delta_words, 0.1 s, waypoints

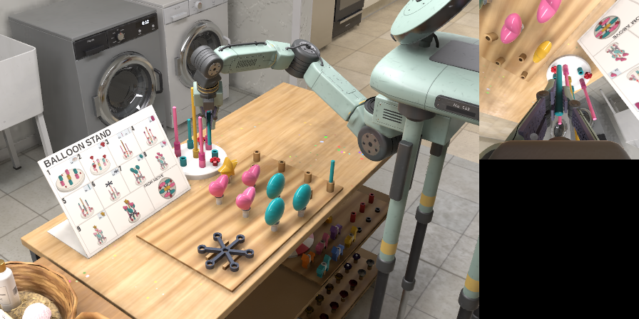R -99 825 1507, -3 94 35, -100 0 -7, 10. Base. Camera 1068, 0 54 84, 100 1 0

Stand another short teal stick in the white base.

R left 51 up 3 away 42 tipaway 3 ccw 13 tipleft 1 close 10 B500500500
